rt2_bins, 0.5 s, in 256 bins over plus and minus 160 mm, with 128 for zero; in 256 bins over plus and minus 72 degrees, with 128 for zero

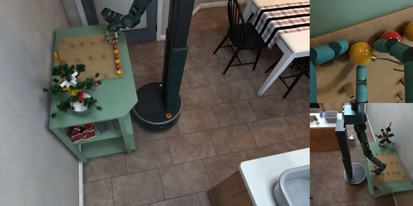R 331 -265 858, 10 38 -92, 62 70 35, 45, tips 0 -31 152, 27 15 153, -27 15 152. Base. Camera 288 1121 2048, -12 -52 -85, -98 20 2

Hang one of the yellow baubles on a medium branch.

0 128 128 128 128 128 128 219 128 134 128 122 125 128 133 126 128 128 128 128
